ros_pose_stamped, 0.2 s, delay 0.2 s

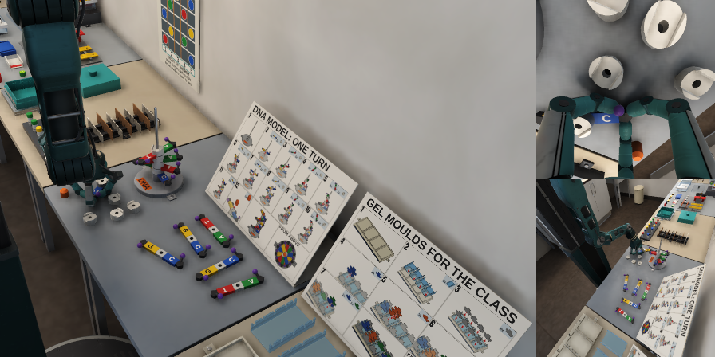R 182 249 -1, 0 0 -100, -100 -9 0, 20, tips 0 -21 136, 9 5 136, -19 11 136. Base. Camera -137 -939 1016, 49 63 -61, 83 -56 8
pose: {position: {x: 0.1823, y: 0.2489, z: -0.0006}, orientation: {x: -0.738, y: 0.675, z: -0.001, w: 0.001}}
gripper: {position: 0.0197}
thumb: {thumb_x: 0.0000, thumb_y: -0.0210, thumb_z: 0.1359}
index: {index_x: 0.0095, index_y: 0.0055, index_z: 0.1357}
middle: {middle_x: -0.0194, middle_y: 0.0112, middle_z: 0.1361}
base: {forward: 0.0000, left: 0.0000, turn_left: 0.000}

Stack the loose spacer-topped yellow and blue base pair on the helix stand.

pose: {position: {x: 0.1808, y: 0.2488, z: 0.0134}, orientation: {x: -0.743, y: 0.669, z: 0.000, w: 0.007}}
gripper: {position: 0.0047}
thumb: {thumb_x: 0.0000, thumb_y: -0.0185, thumb_z: 0.1347}
index: {index_x: 0.0064, index_y: 0.0034, index_z: 0.1329}
middle: {middle_x: -0.0160, middle_y: 0.0088, middle_z: 0.1340}
